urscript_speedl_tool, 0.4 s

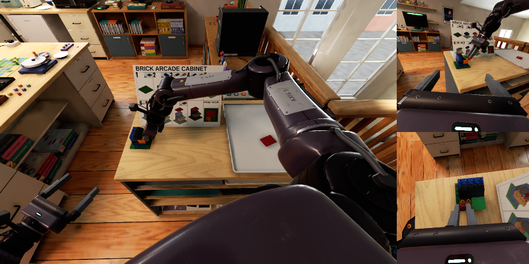R -233 545 414, -49 87 1, 2 -1 100, 14. L -378 488 174, 36 19 91, 93 0 -37, 110. Base. Head -31 51. Camera 617, 0 78 63, 100 0 0

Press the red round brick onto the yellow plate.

speedl(in_tool([0.000, 0.000, 0.000, 0.00, -0.02, 0.00]), a=5) # right
rq_move(226) # right
speedl(in_tool([0.000, 0.000, 0.000, 0.00, 0.00, 0.00]), a=5) # left
rq_move(0) # left
set_base([0.000, 0.000, 0.000])
set_head([0.00, 0.00])
